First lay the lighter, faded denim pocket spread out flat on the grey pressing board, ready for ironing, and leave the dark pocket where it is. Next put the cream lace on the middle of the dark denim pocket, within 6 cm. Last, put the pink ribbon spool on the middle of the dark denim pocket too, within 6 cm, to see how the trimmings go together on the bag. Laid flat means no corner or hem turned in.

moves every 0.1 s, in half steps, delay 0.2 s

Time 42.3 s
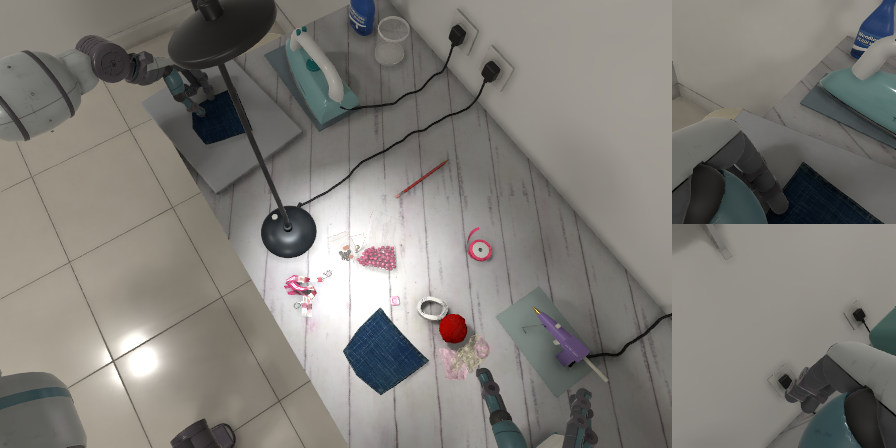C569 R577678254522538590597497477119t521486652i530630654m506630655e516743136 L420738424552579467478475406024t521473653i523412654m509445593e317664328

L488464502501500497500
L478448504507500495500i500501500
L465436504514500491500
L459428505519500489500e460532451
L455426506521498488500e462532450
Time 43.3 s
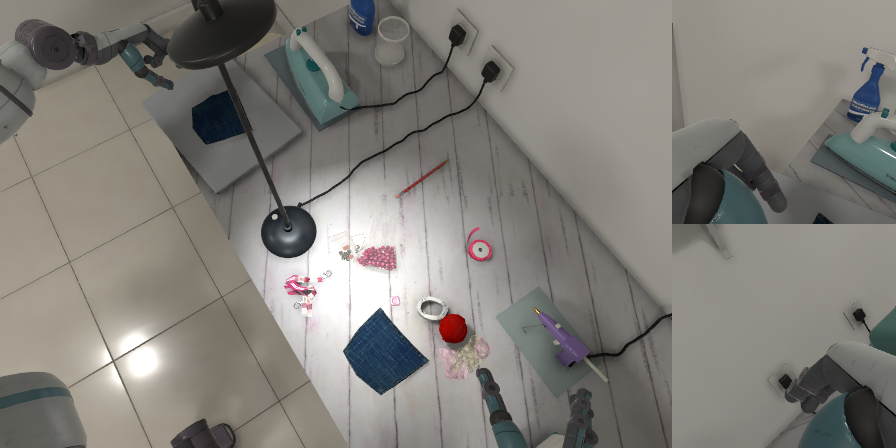C569 R577677253522538590597497477119t521486652i530630654m506630655e516743136 L407712426561577484478497403024t521473653i522411655m509445593e306674313

hold
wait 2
Ri499500500m500492500
Ri496500500m500468494
Ri493500499m501438471
Ri493500499m502436445
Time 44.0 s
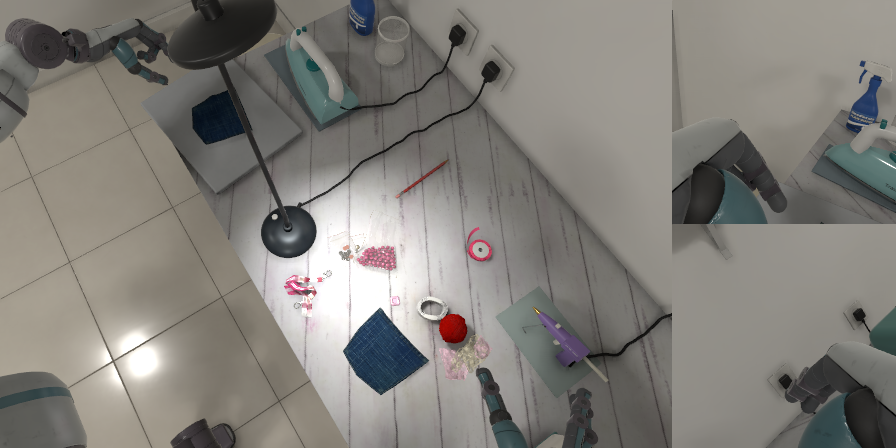C569 R577678254522538590597497477119t521486652i530630654m506629655e516743136 L405709427563576486478500403024t521473653i522411655m509445593e305676311

Rm502461452
hold
Rm501497491
Rm501499493
hold
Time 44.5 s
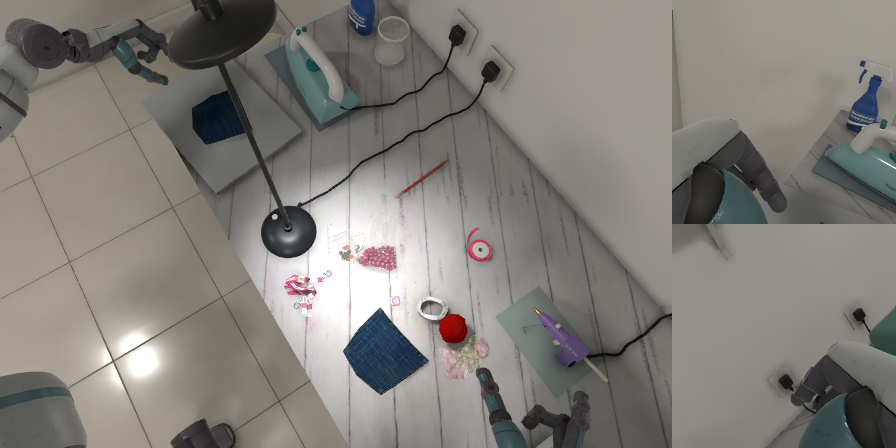C569 R577678254522538590597497477086t521486652i522629653m508555600e516743136 L405709427563576486478500403024t521473653i522411655m509445593e305676311

hold
hold
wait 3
R498508505t500503501i500490502
R495520510498500501500t500507501i500487502
R492532514493502503500t500510501i500485501e495504504
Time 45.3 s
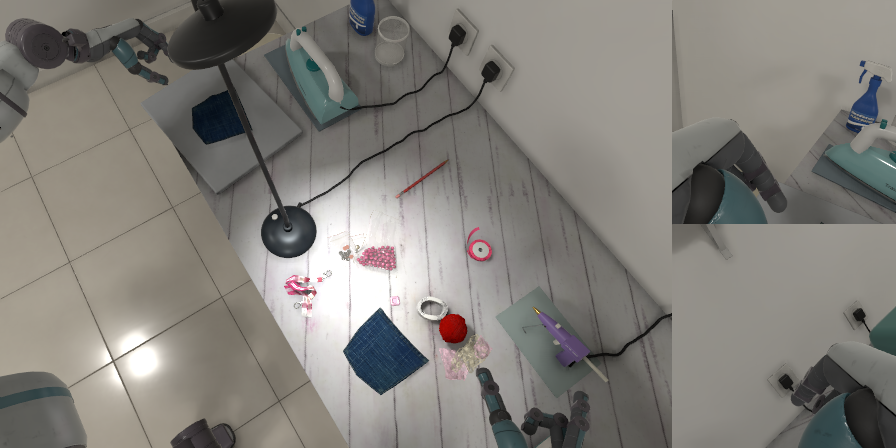C569 R577678254522538590597497477085t521486652i522629653m509555593e516743136 L405709427563576486478500403024t521473653i522411655m509445593e305676311

R491538516487504505500t500511500i500488500e502500510
R492540512479506508500t500510500i500489500
R490542508472506510500t500510500i500490500
R489548506470508511500t500510500i500489500
R489554506470510511500t500511500i500489500e519490529
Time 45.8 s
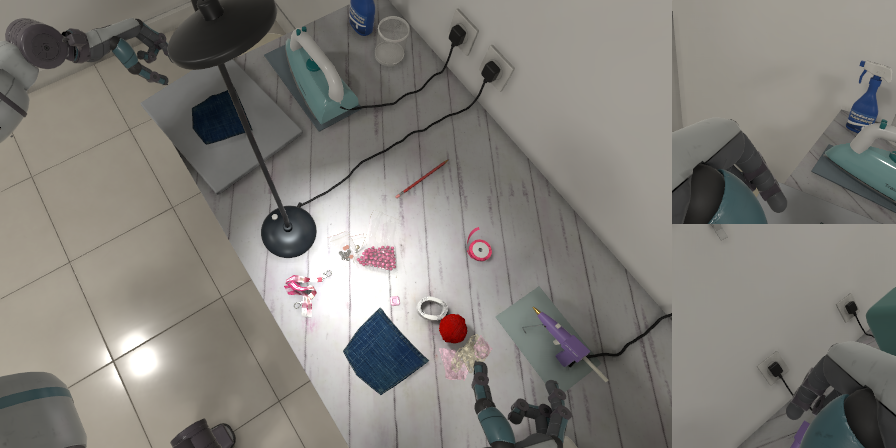C569 R576686257523547585597498475061t522500653i522609654m509555593e516744138 L405709427563576486478500403024t521473653i522411655m509445593e305676311

R488566509470512511500t500511500i500495500e510496526
R486578509474512512500t500511500i500495500e496504525
R483586511480514510500t500505500i499500500e482514520
R482590509484516508500t500503500i500493500m500500499e471518515
R482590509487516505500t500499500i500499500m499500500e466520511
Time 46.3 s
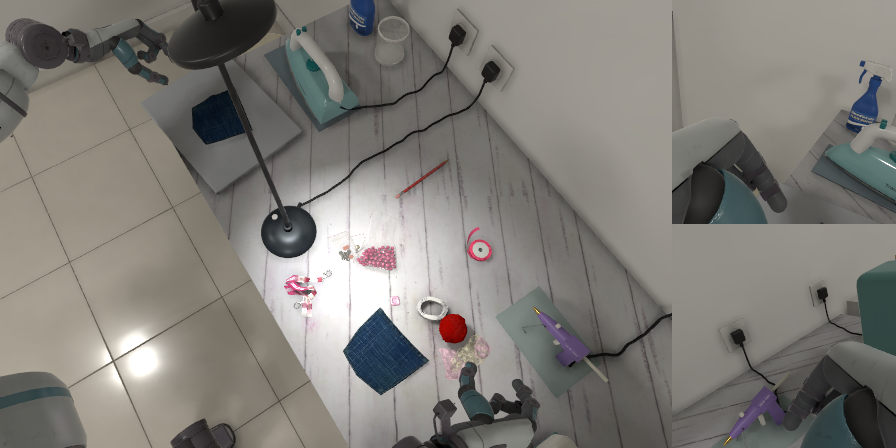C569 R572704258524570567594500466039t522516653i522596654m509554593e518743145 L405709427563576486478500403024t521473653i522411655m509445593e305676311

R482586509489514504500t499503500i500498500e464520507
R486566507493510503500t500504500m500500501e472516506
R491544505496508501500t500505500e482510503
R496522501t501507499i501492499m500500499
Rt500501500i500499500m500501500
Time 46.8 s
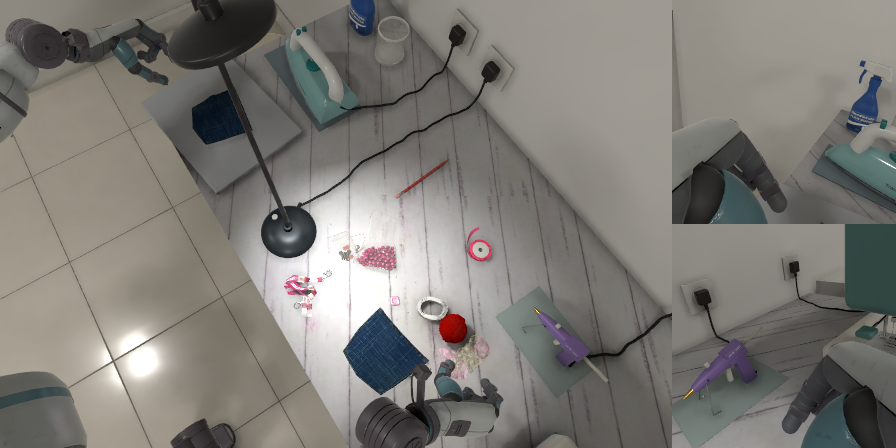C569 R568727260529578555589500454033t521520653i522593655m508554593e509748148 L405709427563576486478500402024t521473653i522411655m509445593e305676311

R500500500i500501500m500500501
Rt500501501i500501501m500500501
Rt500503500i500496500m500500499
Rt500501500i500499500m500500499
Rt500501500
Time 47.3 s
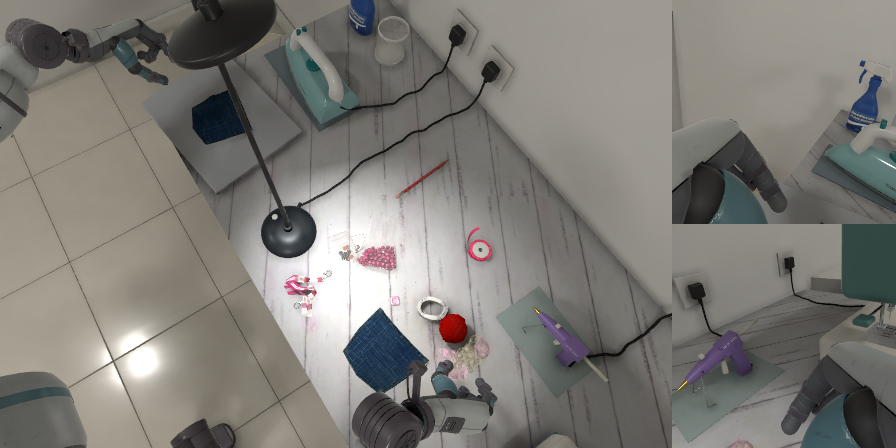C569 R567730260530578554588500452028t521524653i522591655m508554593e508749148 L405709427563576486478500403024t521473653i522411655m509445593e305676311

Rm500500501
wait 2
R507508508498504501500t500501500
R514518520498510501500t500505499i500495499m500500499
R521530533500516500500t500502500i500499500m500499500
R524536536500520500500t499504500i500496500m500499500
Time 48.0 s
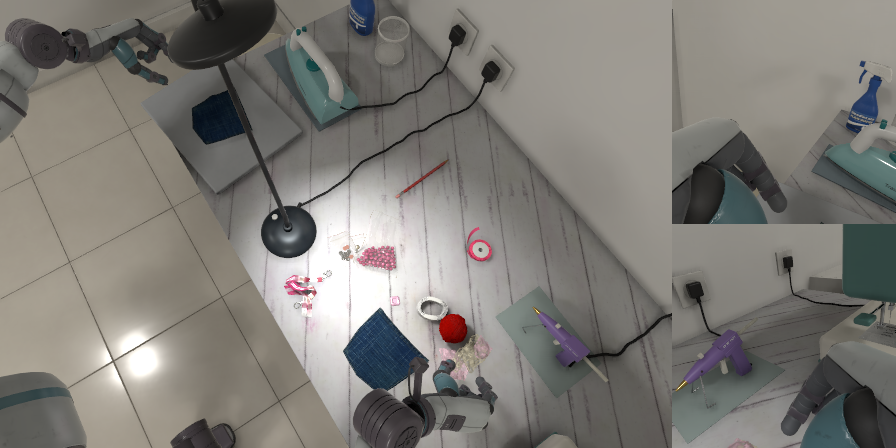C569 R569731261531579553587500450026t522526653i522590655m509554593e508749149 L405709426563576486478500402024t521473653i522411655m509445593e305676311

R519538527500514500500t499503500m500500501 L500500500
R510534515500506500500t500504500i501496500m500501500e495502508
R505528507t500501500i500499500e499500496
R503520503t501508498i501492498m500500498
Rt500501500i500498500m500500501
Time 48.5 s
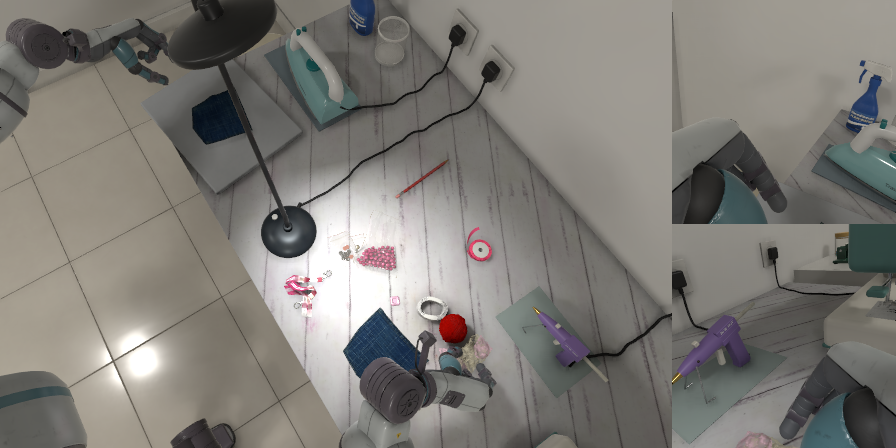C569 R573741268536579549581500441018t521532653i523586655m509554593e505750158 L405709427563576486478500403024t521473653i522411655m509445593e305676311

Rt500504499i500496499m500500499
Rt501509498i501492498m500500497
Rt501513497i502488497
Rt501509498i501491498m500500496
Rt500503500i500497500m500500496
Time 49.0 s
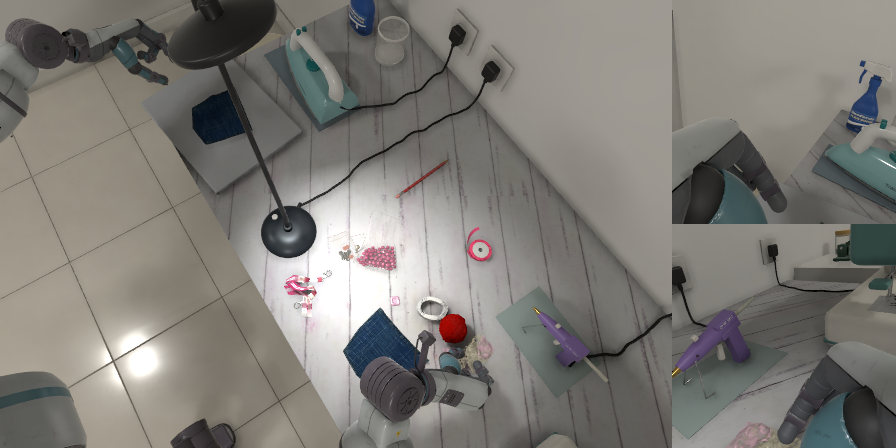C569 R574742268536579549581500441005t522540651i524577653m509554590e505750158 L405709427563576486478500403024t521473653i522411655m509445593e305676311

Rt499498501i499502501m500500496
Rt500499501i500501501m500500496
Rt500503500i500498500m500500496
Ri500496499m500500496
Rt500504499m500500496
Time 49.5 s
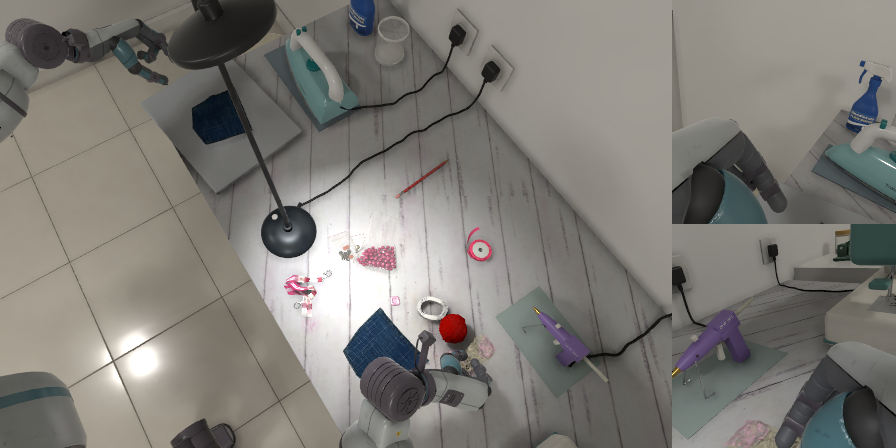C569 R574742268536579549581500441000t522544651i524573652m509554584e505750158 L405709427563576486478500403024t521473653i522411655m509445593e305676311

Rt500503500i500497500m500501497
Rm500501498
Rt500502500i500498500
Rt500503499i500497499m500501499
Rt500503499
hold
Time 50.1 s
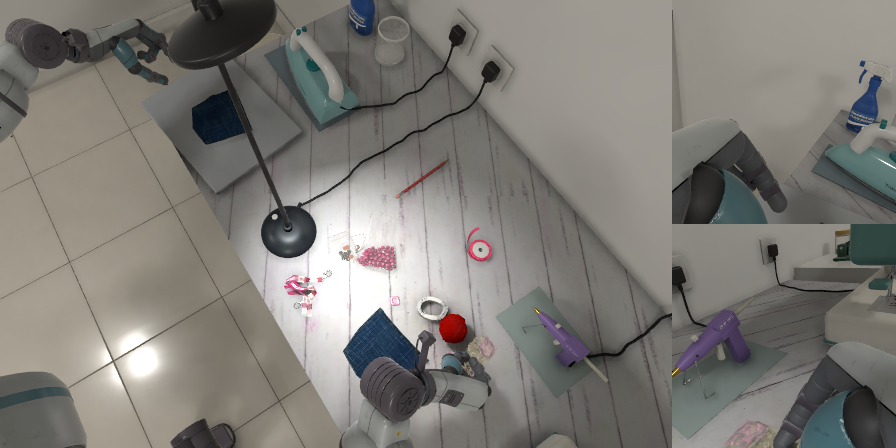C569 R574742268536579549581500441000t522549651i525568652m509555579e505750158 L405709427563576486478500403024t521473653i522411655m509445593e305676311

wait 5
R500492500
R500480500
R498464501
R496452500500496500500e518490508
R491438499500488500500e528486500
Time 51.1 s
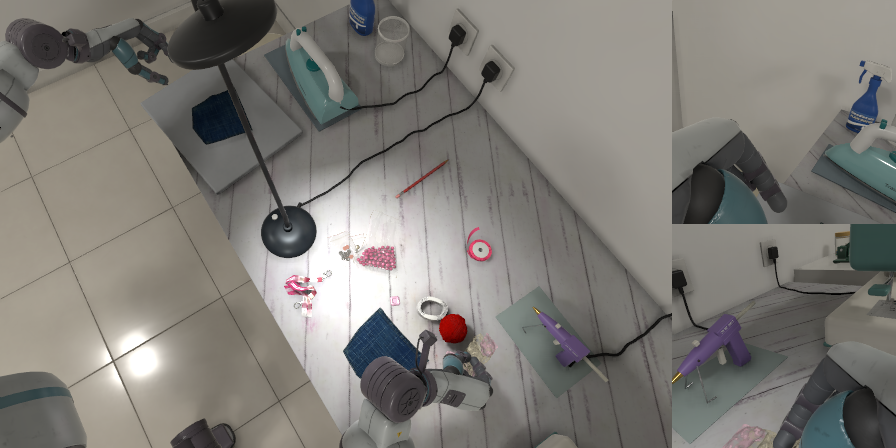C569 R574739268536579549581500441000t522550650i525568652m509556578e505750158 L405709427563576486478500403024t521473653i522411655m509445593e305676311

R487428499500480500500t499493503i499509503m500498514e530484495
R482424498500474500500t499497503i499505503e531482493
R482422498500472500500e534480494
R487436499500478500500t500504501i500498501e529484498
R491456499500486500500t500505500i500496500e521488499
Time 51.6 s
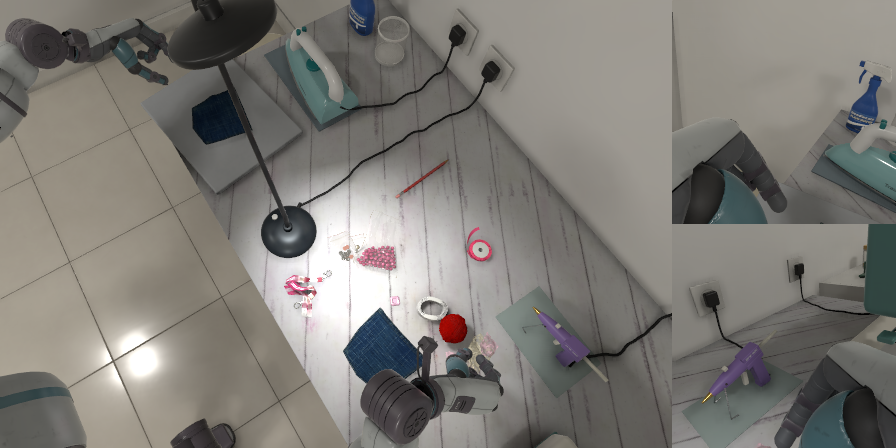C569 R570721268528579555589500455000t521546653i524574655m509554591e512746159 L405709427563576486478500403024t521473653i522411655m509445593e305676311

R496480500501492502500i501495500m500500501
Ri501494500
R500500500i501495500
R500502500t500502499i500498499
R501510497500504500500t500500499i500500499
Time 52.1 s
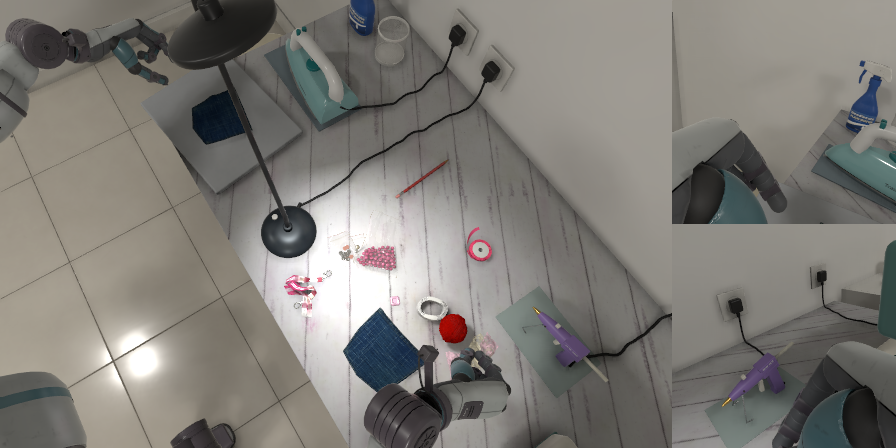C569 R568713268522579557593500464000t521550654i525568656m509554593e517743158 L405709426563576486478500403024t521473653i522411655m509445593e305676311

R504522494500510500500i500500499
R507538491500516500500t500495500i500503500
R508552486500522500500t500496500i500502500e475516495
R510558486500526500500t500494500i499505500e473516495
R508554486499524498500t500498500i499502500e471516498
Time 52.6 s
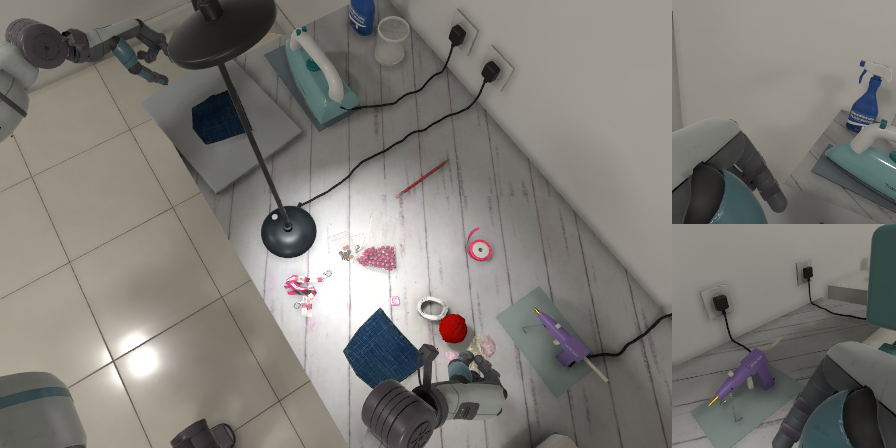C569 R569719266527579555589501455000t521548653i525569655m509554593e514745158 L405709427563576486478500403024t521473653i522411655m509445593e305676311

R505540492499518498500t500495500i499505500e479512501
R502526495500512500500t500493500i499507500
R503512497t500490500i499509500
Rt500489500i499510500
Rt500489500i498511500
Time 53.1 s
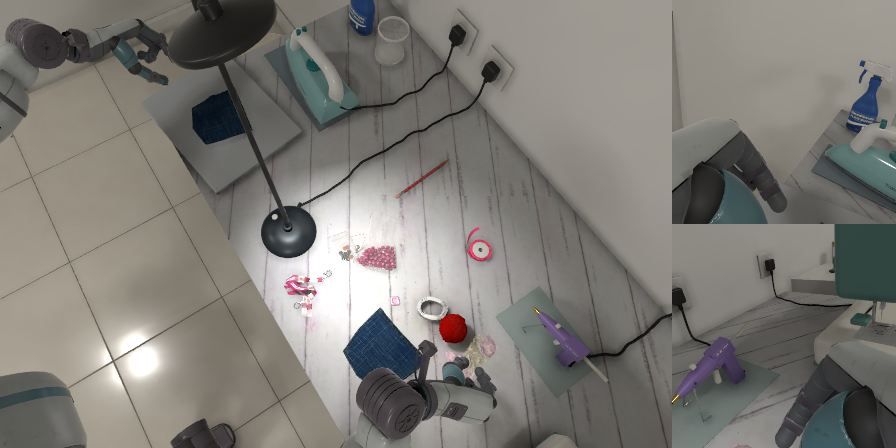C569 R571730263536579550581500441005t521540653i524577655m509554593e508748157 L405709427563576486478500403024t521473653i522411655m509445593e305676311

Rt501500500i499500500
Rt501500500i500501500
Rt500499500i500500499
Ri500502500
Rt500498500
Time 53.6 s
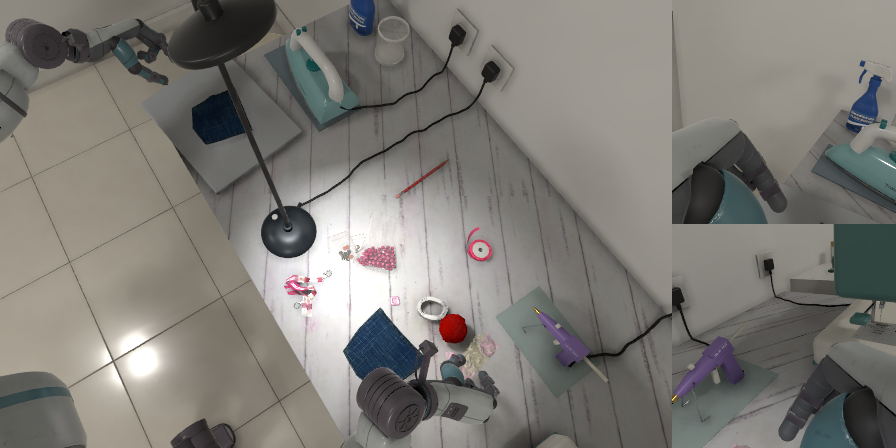C569 R571730263536579550581500441016t522532653i523584655m509554593e508749157 L405709427563576486478500403024t521473653i522411655m509445593e305676311

hold
hold
R508510510500506500500
R518522519500512500500
R524536525500518500500
R525542527500518500500e492498537
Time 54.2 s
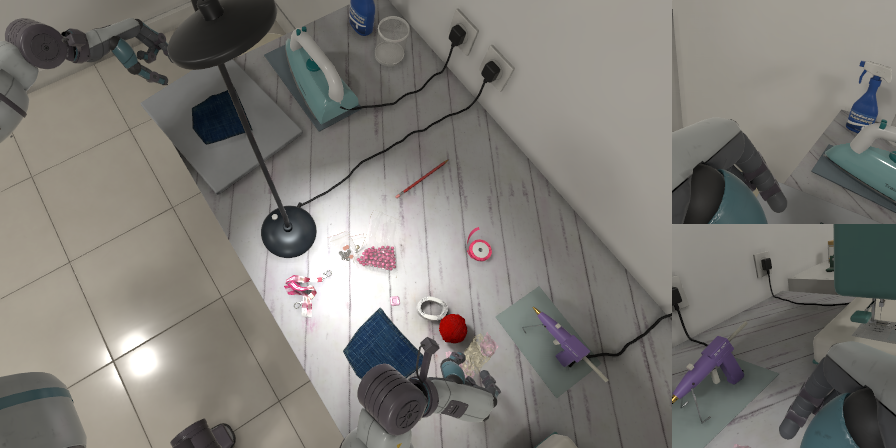C569 R573732264538579549579500438020t521530653i523586655m509554593e507749159 L405709426563576486478500402024t521473653i522411655m509445593e305676311

R518540521500512500500e496498523
R510534511
R504526505500502500500
R501518502
R501510502
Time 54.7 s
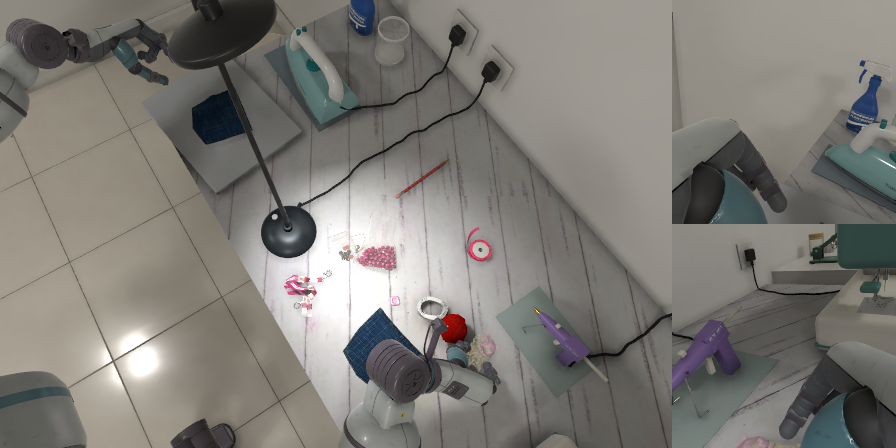C569 R578742269543579544572500430020t521530653i523586655m509554593e505749165 L405709427563576486478500403024t521473653i522411655m509445593e305676311

hold
hold
R500504500
R500506500
hold
Rt498500501
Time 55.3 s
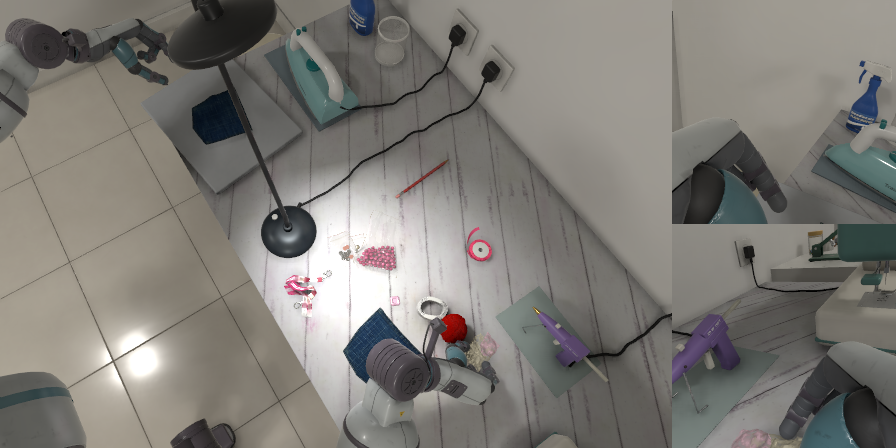C569 R578743269543579544572501430020t522530653i523586655m509554593e504749165 L405709426563576486478500403024t521473653i522411655m509445593e305676311

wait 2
Rt498502500i500498500
Rt498505500i500494500
Rt499506500
Rt499507499i501494500
Rt499507499i501494500
R502506499t498507499i501494500
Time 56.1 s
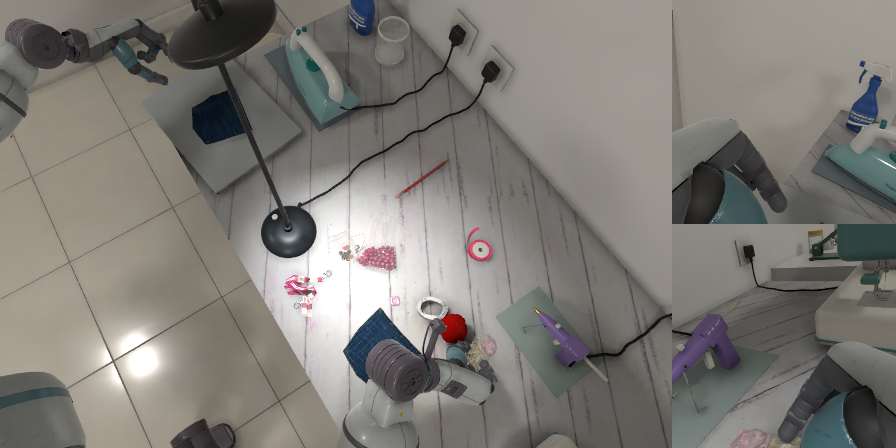C569 R578743269543579545572501430015t523533654i523582655m509554593e504749165 L405709426563576486478500403024t521473653i522411655m509445593e305676311

Ri501494500
Rt497505500i500494500
Rt497505500i500494500
Rt497505500i500494500
Rt497507499i501494500
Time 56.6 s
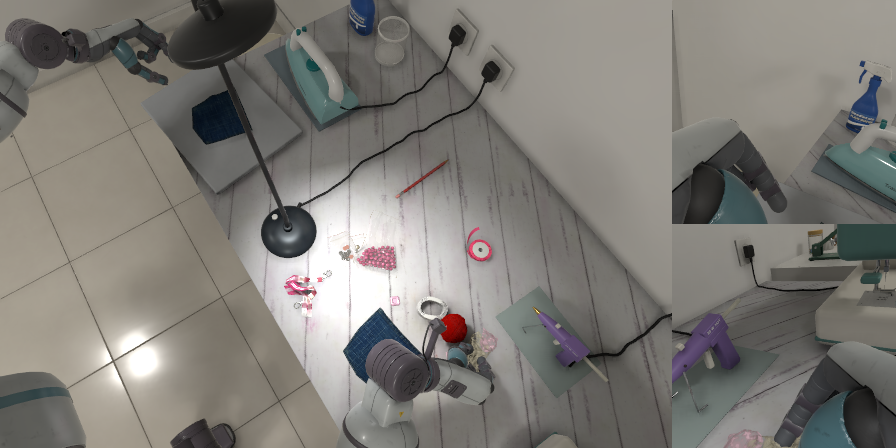C569 R578744270543579545572501430004t524539654i524573655m509554593e504749165 L405709426563576486478500403024t521473653i522411655m509445593e305676311

Rt497507499i501493499
Rt497507499i501493498
Rt497506499
Rt497507499
Rt498506498m500500499
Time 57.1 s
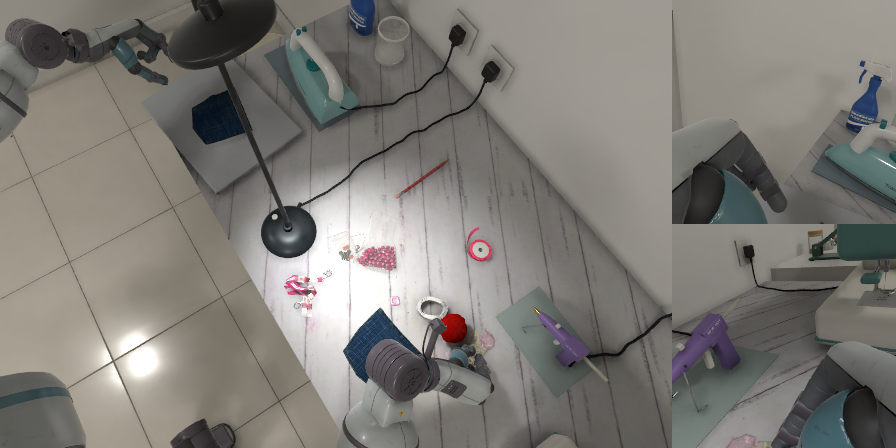C569 R578744270543579545572501430000t524545654i525565655m509554593e504749165 L405709426563576486478500403024t521473653i522411655m509445593e305676311

Rt498512496i502489497m500500497
Rt499518493i503483494m500499496
Rt499519493i503482493m500500496
Rm500500496
Rm500500496
Rm500500496
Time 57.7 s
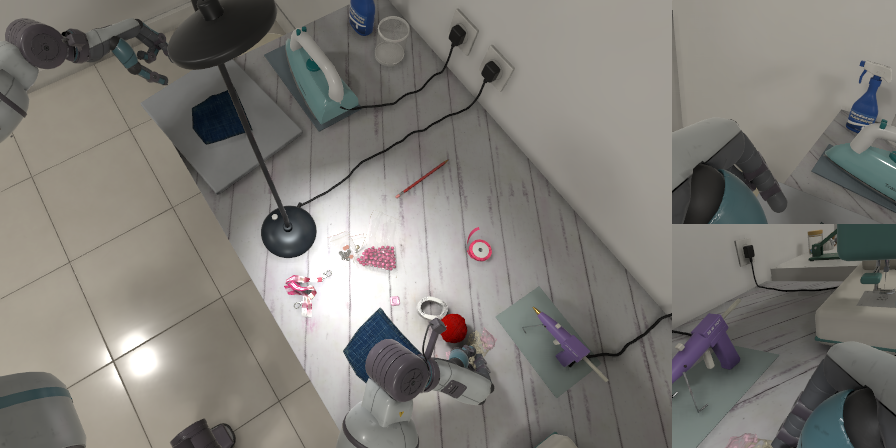C569 R578744269543579545572501430000t524546654i525565655m509554589e504749165 L405709426563576486478500403024t521473653i522411655m509445593e305676311

Rm500500496
R502504499m500500496
R502498499m500500496
R502488499
R500476500t499516495i503485495m500501497
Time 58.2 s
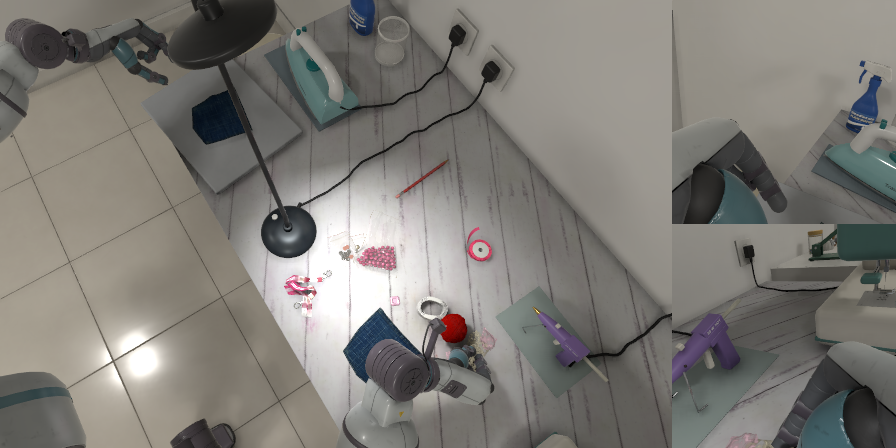C569 R578744270543579545572501430000t524546654i525565655m509554583e504749165 L405709426563576486478500403024t521473653i522411655m509445593e305676311

R497464499500498500500t499511497i502490497e517492504
R496454500499492498500t498509497i501492497m500502498e523490498
R493448498500484500500t498511497i501491497e522490492
R489440498500476500500t498512497i501491497e525488482
R486436497500470500500e528486477
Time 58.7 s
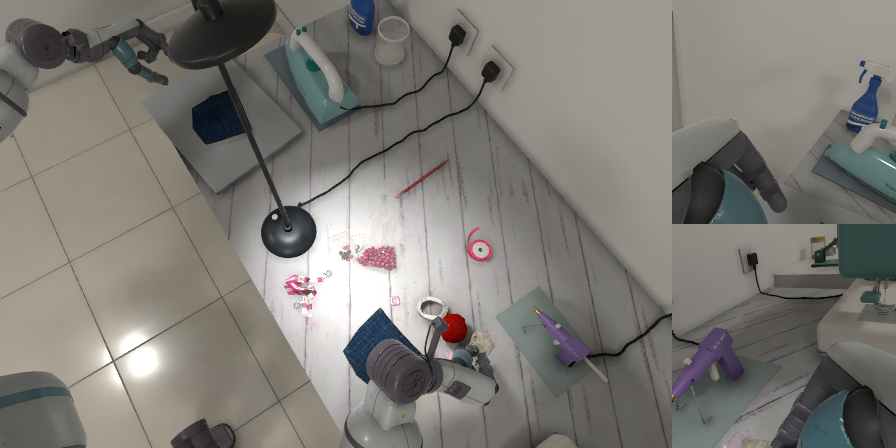C569 R577736269542579545573500432000t524545654i525564655m509555579e507748166 L405709427563576486478500403024t521473653i522411655m509445593e305676311

R483432495500468500500t499514496i502490497e530484476
R484434497500468500500t499516496i502488496m500500501e531484480
R489446498500474500500t499513497i502490497e527486486
R491464499501482502500t499514496i502488496e518490491
R496480500501490502500t499512496i502489496
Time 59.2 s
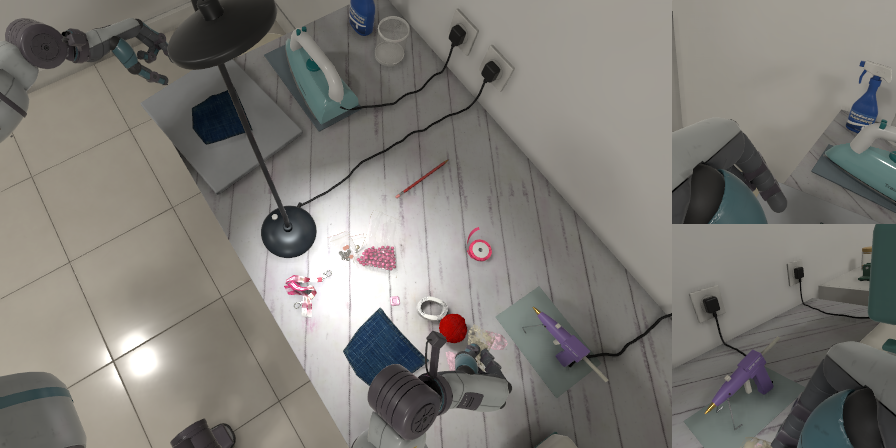C569 R573719269529579554589500454000t523546654i525565655m509556578e515744161 L405709427563576486478500403024t521473653i522411655m509445593e305676311

hold
hold
Ri501489496
R498500501t499514496
R482502504500498500500
R463502509500494500500
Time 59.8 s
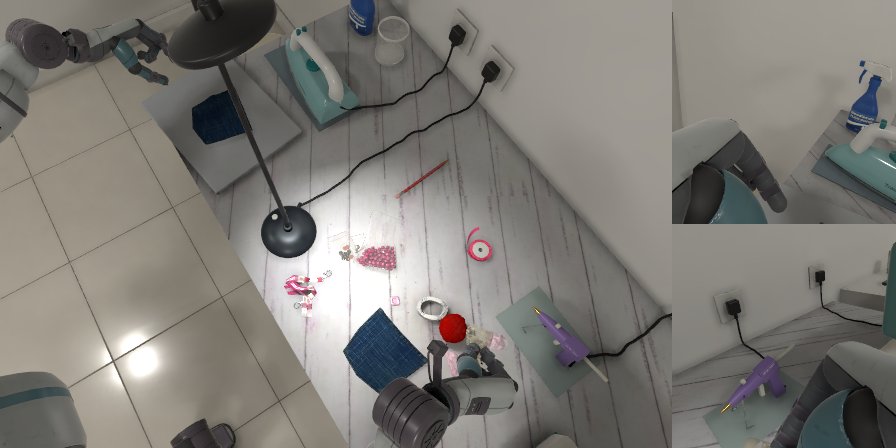C569 R571714269523579557592500462000t523545655i525564655m509556579e517743160 L405709427563576486478500403024t521473653i522411655m509445593e305676311

R437504515500490500500
R413506519500488500500e476514505
R401506522500486500500e472516506
R401506522500486500500i502489496e471516509
R402508524500484500500t500516495i502487495e470516511
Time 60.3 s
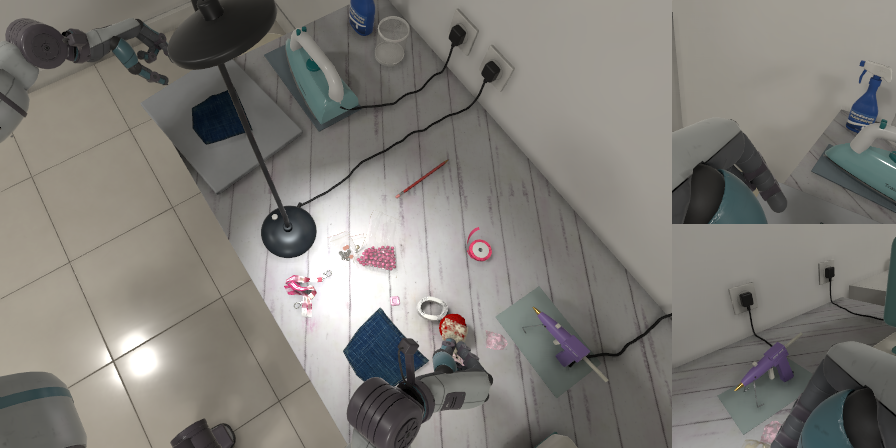C569 R558715272520579558595500468000t523545655i525564655m509556579e513745161 L405709427563576486478500403024t521473653i522411655m509445593e305676311

R407510520500484500500t500518495i503485495e471516509
R418518514501486502500t500520494i503484494e470516499
R432530506501488502500t500518495i502485495e470516483
R452546492t499515495i501486495e470516464
R470558483t500512496i502488496m500500499e472516448
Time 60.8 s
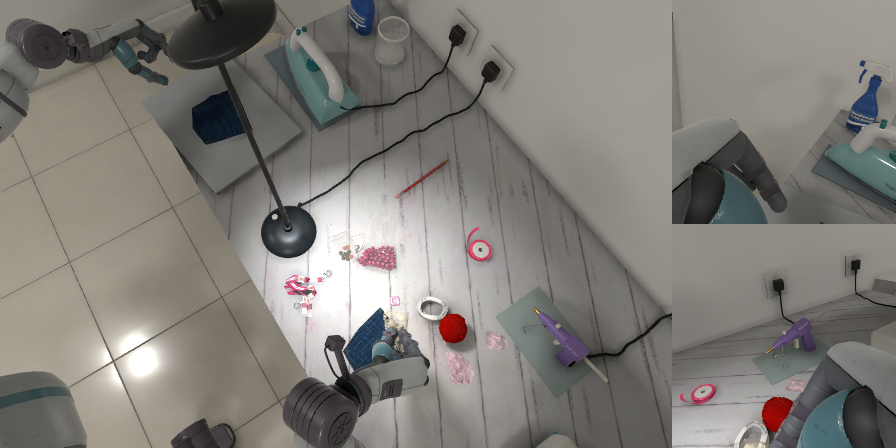C569 R532717277512579561598500481000t523546655i526565655m509556579e505749162 L405709427563576486478500403024t521473653i522411655m509445593e305676311

R483566477
R492568473
R495564476e480506435
R497552480
R500534487
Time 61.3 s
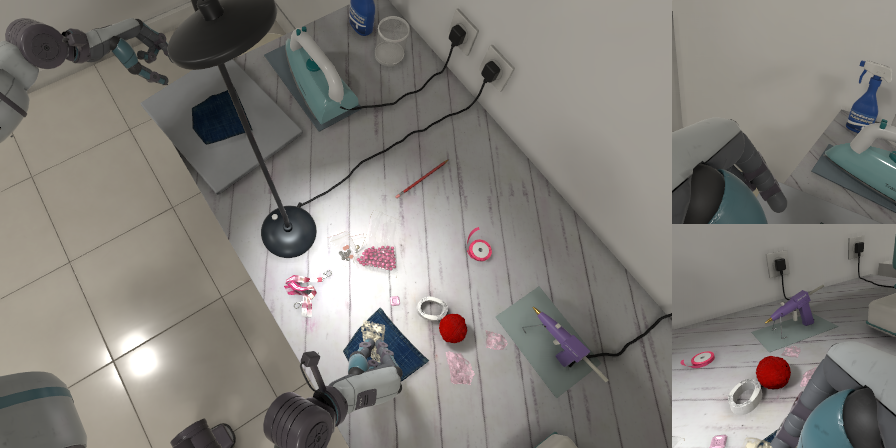C569 R524733273510579561599500483000t523547654i525566656m509556578e497754148 L405709427563576486478500403024t521473653i522411655m509445593e305676311

R499520492
R499508498
hold
R500500500
hold
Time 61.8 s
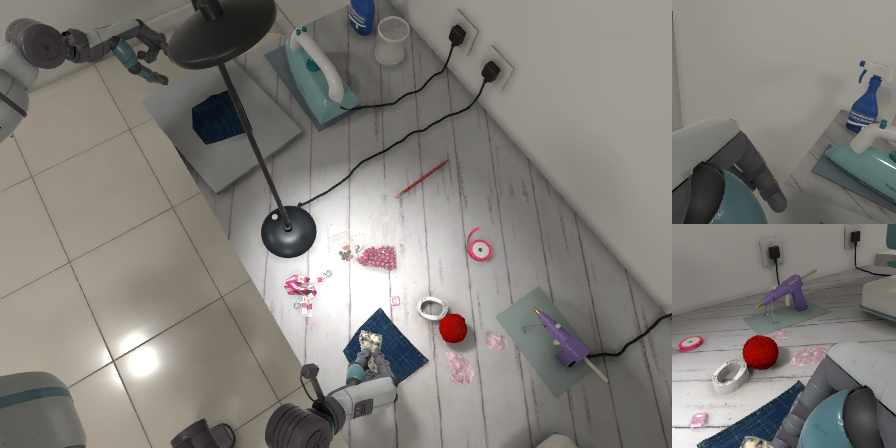C569 R524741270510579561599500483000t523547654i526566656m509556578e494754140 L405709427563576486478500403024t521473653i522411655m509445593e305676311

Rm500500501
Rt499506498i500494498m500499504
Rt499496499i498508501m500499507
Rt499490499i498514500m500498510
Rt499488499i498518500m500500508
Rt500491500i499510499m500500507
Rt500496500i500503499m500500503
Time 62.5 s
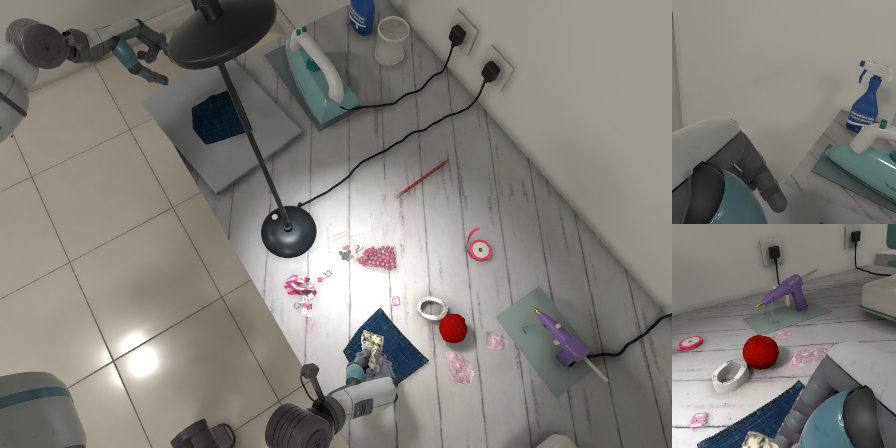C569 R524741270510579561599500483000t522544653i524571656m509555585e494754140 L405709427563576486478500403024t521473653i522411655m509445593e305676311

Rm500500502
R500498500m500500502
R500488500t500498500i500502500
R501474502i499502500
R504454505t500495500i499505500e520494531
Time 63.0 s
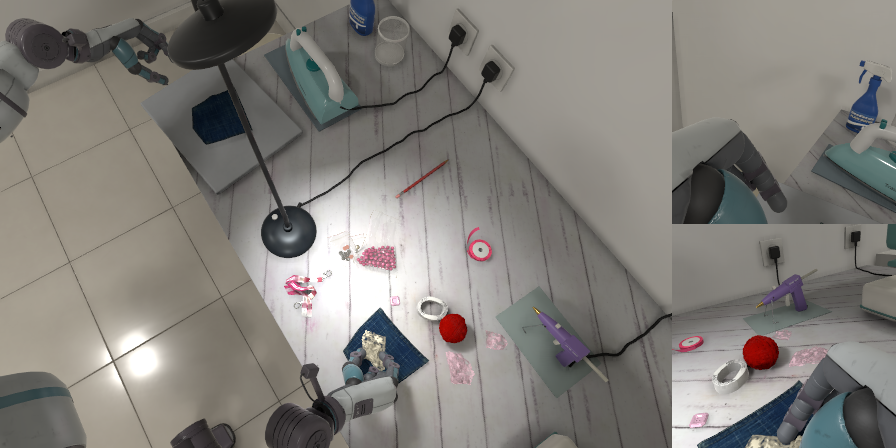C569 R524741270510579561599500483012t521535653i523581655m509554592e494754140 L405709427563576486478500403024t521473653i522411655m509445593e305676311

R510440509t500498500i499502500e529490545
R513442512t500496500i499504500
R512456510t500494500i499506500
R507476506
R503492501
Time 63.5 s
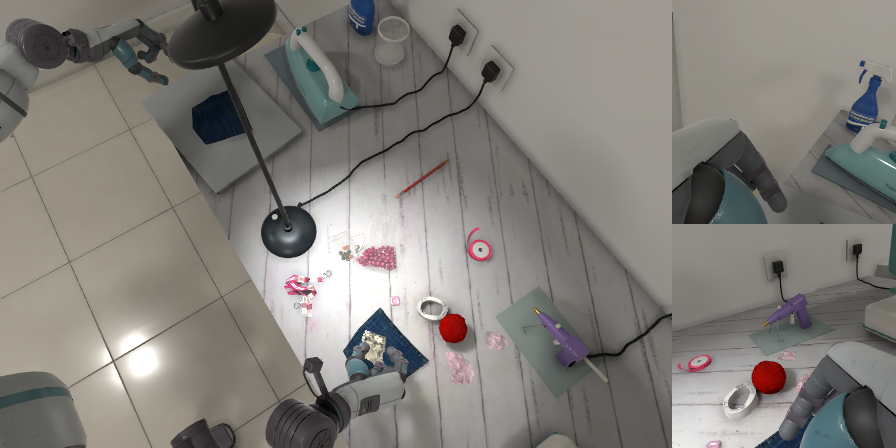C569 R526728272510578561599500483019t521531653i522586655m509555593e499753148 L405709427563576486478500403024t521473653i522411655m509445593e305676311

hold
R500500500
Re510496498
Re536484493
Re560470488
Re570464487
